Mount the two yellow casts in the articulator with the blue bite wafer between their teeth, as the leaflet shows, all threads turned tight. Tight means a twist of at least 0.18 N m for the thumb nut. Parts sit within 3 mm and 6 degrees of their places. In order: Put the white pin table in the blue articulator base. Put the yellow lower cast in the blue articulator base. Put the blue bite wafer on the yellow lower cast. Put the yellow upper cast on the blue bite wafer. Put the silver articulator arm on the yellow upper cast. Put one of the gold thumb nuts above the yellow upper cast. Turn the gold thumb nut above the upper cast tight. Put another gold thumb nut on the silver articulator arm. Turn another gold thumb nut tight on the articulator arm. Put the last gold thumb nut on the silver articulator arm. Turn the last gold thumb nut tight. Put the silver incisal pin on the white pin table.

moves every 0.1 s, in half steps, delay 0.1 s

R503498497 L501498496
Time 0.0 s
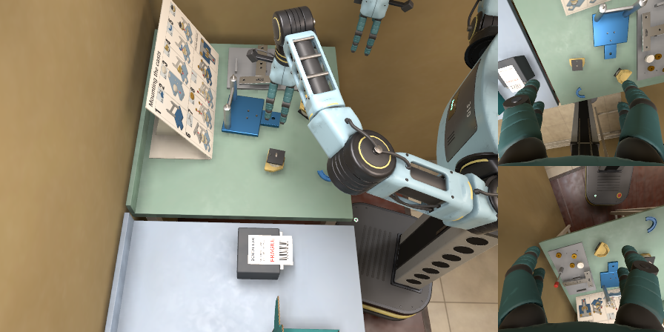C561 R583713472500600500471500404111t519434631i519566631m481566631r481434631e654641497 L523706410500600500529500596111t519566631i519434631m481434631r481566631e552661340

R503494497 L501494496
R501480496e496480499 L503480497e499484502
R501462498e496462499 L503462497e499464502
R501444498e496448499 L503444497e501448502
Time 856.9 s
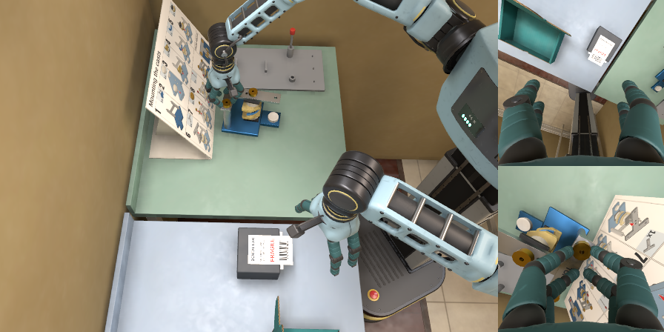C561 R486749441500600500407500463019t519484631i519520631m481507627r481494627e547647448 L539688317500600500456500590111t519566631i519434631m481434631r481566631e607643284

Rm500496499r500503498
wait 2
Rt500506498i500491497m500498499r500502499
R502498499500496500500t500500499i500501500m500501500r500501500
R501498498500490500500t500498500i500502500m500503500r500498500
R501498498500482500500t500496500i500504500m500505500r500496500
R501498498500480500500t500494500i500506500m500509501r500490502
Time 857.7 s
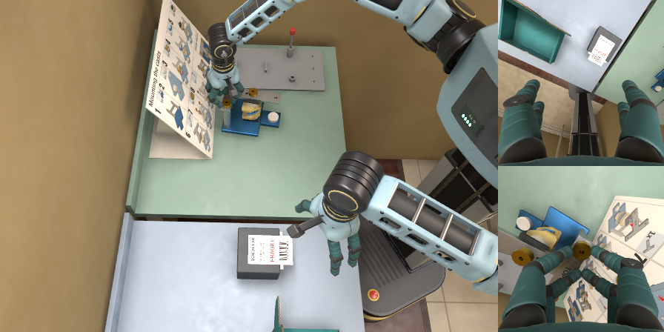C561 R486749441500600500408500460023t519481631i519521631m481508627r481493627e547647448 L539688317500600500456500590111t519566631i519434631m481434631r481566631e607643284

R501496498502480501500t500494500m500511503r500488503
Rt500497500i500501500m500511503r500488503
Rm500508503r500491503
R502498499499498502500i500498500m500505502
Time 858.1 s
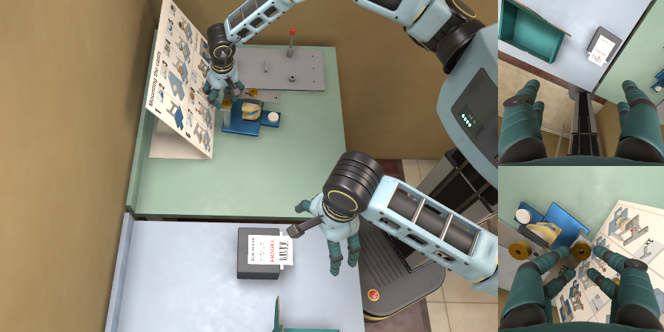C561 R485749441500600501413500451033t519476631i519526631m481519630r481481630e547647448 L538688317500600500456500590111t519566631i519434631m481434631r481566631e607643284

R504498499m500503501
Rr500498500
hold
Rm500501500r500499500
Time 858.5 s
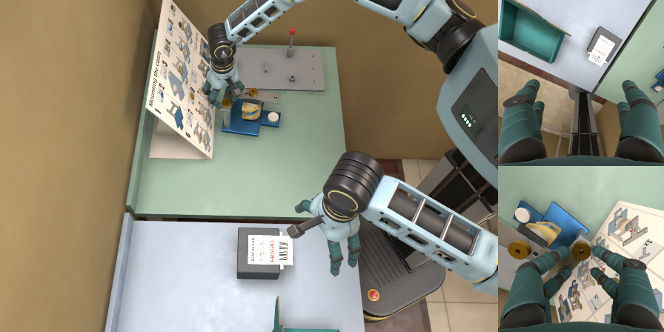C561 R485749441499600500413500450032t519476631i519524631m481523631r481477631e547647448 L539688317500600500456500590111t519566631i519434631m481434631r481566631e607643284

hold
hold
R503498497
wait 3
R504498499500504500500t500505500i500495500m500495500r500505500
R504498501500508500500
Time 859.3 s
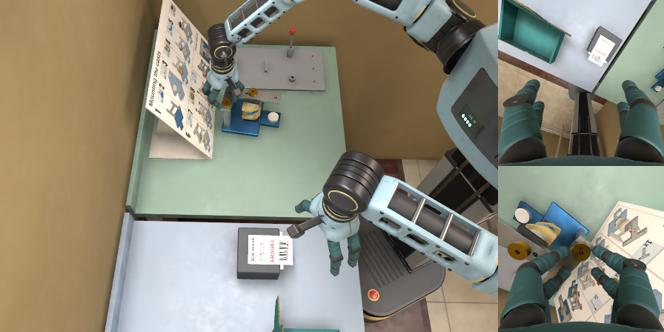C561 R485749441499600500413500450031t519476631i519524631m481523631r481476631e547647448 L539688317500600500456500590111t519566631i519434631m481434631r481566631e607643284

R506498502500516500500t500505500i500495500r500505500
R508498502500524500500t500505500i500495500m500495500r500505500
R508498500500522500500t500499500i500500499m500495500r500505500
R506498500500516500500t500503499i500494498m500495499r500505499
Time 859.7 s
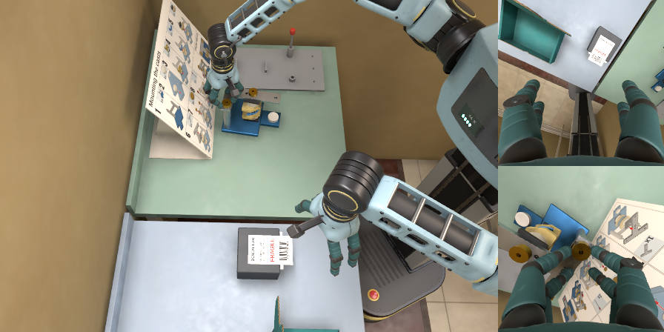C561 R486749441500600500409500458023t519481631i519520631m481519631r481482631e547647448 L539688317500600500456500590111t519566631i519434631m481434631r481566631e607643284

Rt500507497i500487495m500491496r500509496
Rt500511496i500482494m500487494r500513494
hold
Rt500511497i500483494m500492497r500508497
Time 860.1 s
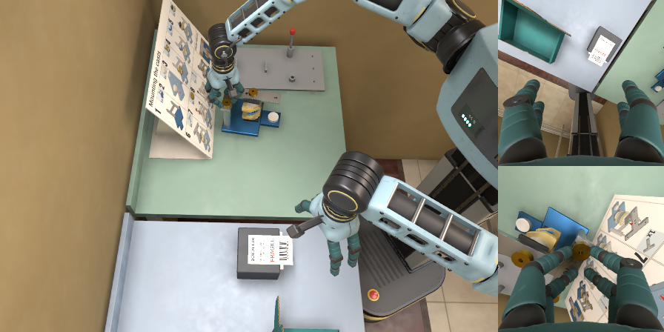C561 R486749441500600500407500464020t519482630i519519631m481510628r481490628e547646447 L538688317500600500456500590111t519566631i519434631m481434631r481566631e607643284

hold
hold
R504496499500498500500t500505498i500491497m500498499r500502499
R502496499500494500500t500500499i500499500m500500499r500500499
R502496499500488500500t500497500i500502500m500502500r500498500
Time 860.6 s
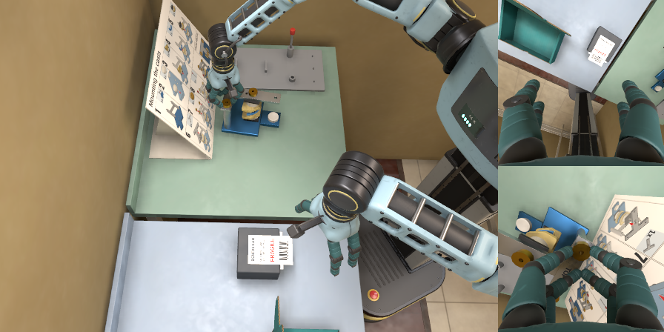C561 R486749441500600500407500464020t519482631i519519631m481507627r481493627e547646447 L539688317500600500456500590111t519566631i519434631m481434631r481566631e607643284

R501498498500482500500t500496500i500504500m500504500r500496500
R501498498500482500500t500496500i500504500m500505501r500495501
R501498498500482500500m500504500r500496500
Rt500499500i500501500m500509502r500491502
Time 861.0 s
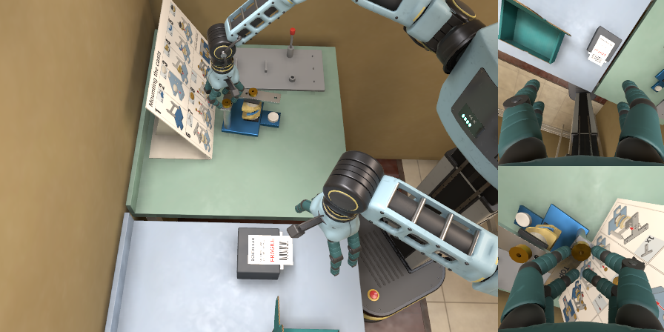C561 R486749441500600500411500454029t519477631i519523631m481511627r481489628e547647448 L539688317500600500456500590111t519566631i519434631m481434631r481566631e607643284

Rm500510503r500490503
Rt500499500m500510503r500490503
Rm500507502r500493502
hold
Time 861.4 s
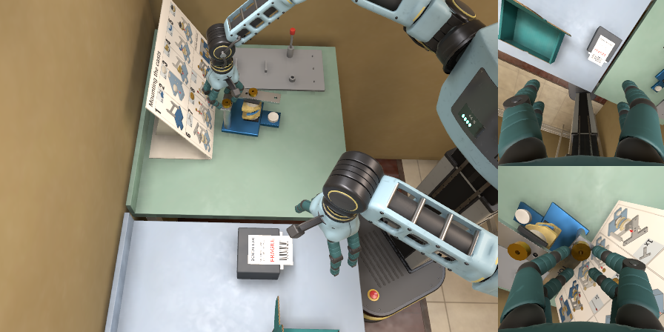C561 R485749441500600500413500451030t519477631i519523631m481521630r481479630e547647448 L538688317500600500456500590111t519566631i519434631m481434631r481566631e607643284

Rm500503501r500497501
Ri500501500
Rt500505501i500495500m500496501r500504501
R504496499500502500500t500509500r500505500
R506496500500506500500t500504500i500495500m500495500r500505500
R506496500500516500500i500498500m500494500r500506500
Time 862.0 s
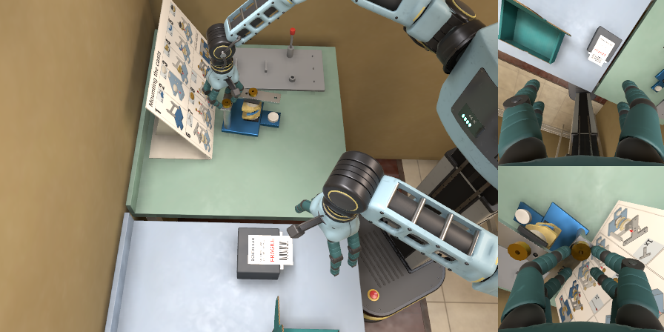C561 R485749441500600500412500452024t519480631i519521631m481521631r481479631e547647448 L539688317500600500456500590111t519566631i519434631m481434631r481566631e607643284

R506496500500524500500t500503499i500494498m500495498r500505498
R506498500500522500500t500508497i500488496m500490496r500510496
R506498500500514500500t500512496i500483494m500486494r500514494
Ri500484494
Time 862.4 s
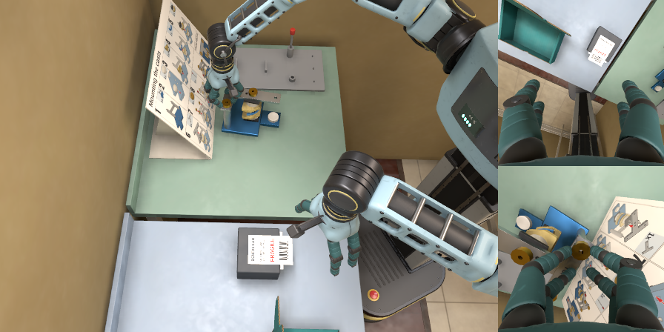C561 R486749441500600500408500462021t519481631i519519631m481514630r481486630e547647447 L538688317500600500456500590111t519566631i519434631m481434631r481566631e607643284

Rt500511497i500483494
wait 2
R504496499499498502500t500505498i500491497m500498499r500502499
R502496499499496502500t500500499i500500499m500501500r500499500
R502498499500490500500t500498500i500502500m500502500r500498500
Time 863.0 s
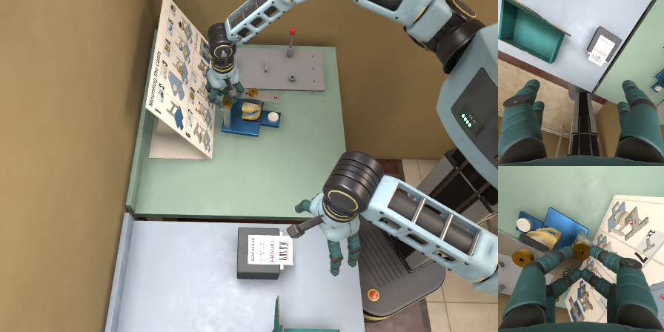C561 R486749441500600500407500464020t519482631i519519631m481507627r481493627e547646447 L538688317500600500456500590111t519566631i519434631m481434631r481566631e607643284

R501498498502484501500t500496500i500504500m500504500r500496500
R501498498502480501500t500495500i500505500m500510502r500490502
R501496498500480500500t500494500i500505500m500512503r500488503
Rt500498500i500501500m500511503r500488503
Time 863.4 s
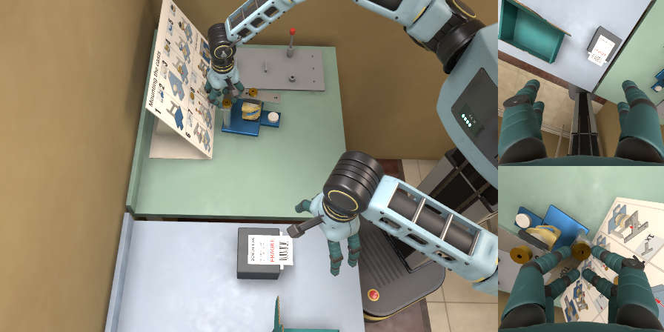C561 R486749441500600500411500455029t519478631i519523631m481512628r481488628e547647447 L539688317500600500456500590111t519566631i519434631m481434631r481566631e607643284

Rm500508502
R504498499i500499500m500505501r500495501
Rm500504501r500497501
hold
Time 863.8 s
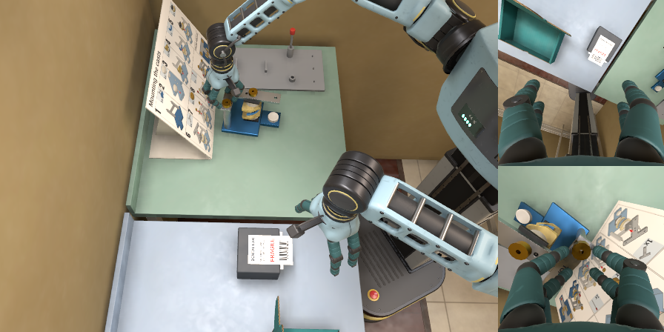C561 R486749441500600500413500451031t519476631i519524631m481522630r481478630e547647448 L539688317500600500456500590111t519566631i519434631m481434631r481566631e607643284

hold
R502498499500502500500t500504500i500495500m500496500r500504500
R504498499500506500500
R506498500500516500500t500504500e501504502
R508496500502524501500t500504500i500495500m500496500r500504500
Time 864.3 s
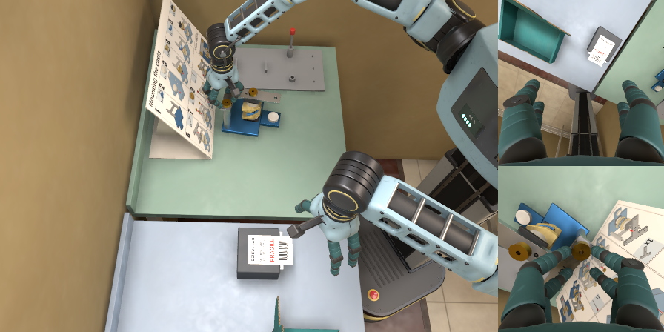C561 R486749441500600500412500453025t519480631i519521631m481520631r481480631e547647448 L538688317500600500456500590111t519566631i519434631m481434631r481566631e607643284

R508496500502522501500t500504500i500501500m500496500r500504500
R506498500500514500500t500499500m500496500
Rt500501499i500495498m500498499
Rt500505498i500488496m500493497r500507497
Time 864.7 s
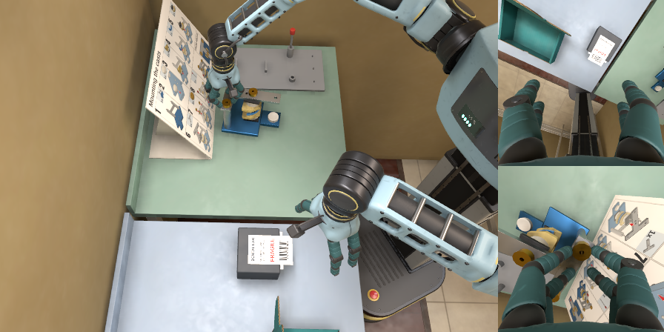C561 R486749441500600500407500464024t519481631i519521631m481516631r481484631e547647448 L539688317500600500456500590111t519566631i519434631m481434631r481566631e607643284

Rt500511497i500482494m500487495r500513495
Rt500511497i500482494m500487495r500513495
hold
hold
